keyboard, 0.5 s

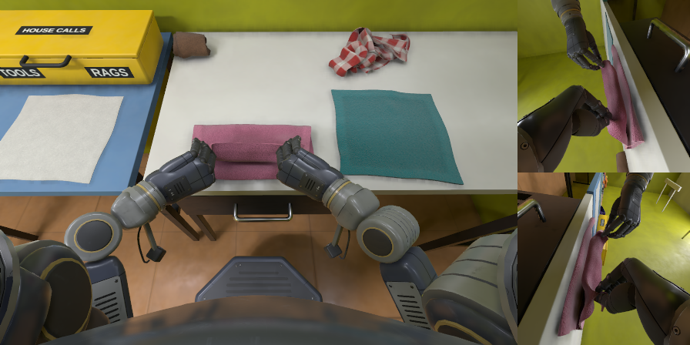R 69 428 271, -4 46 89, -96 -26 9, 0, tips 13 37 124, 22 50 126, 2 50 127, -13 47 122, -27 49 109. L -118 428 265, 3 46 89, -97 23 -9, 0, tips 14 -46 123, 23 -53 127, 4 -44 123, -13 -47 122, -28 -49 109. Base. Head 0 62. Camera 1270, 0 88 47, 100 0 0

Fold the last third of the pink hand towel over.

R> f7 s7 i7 L> d1 f6 s8 i7
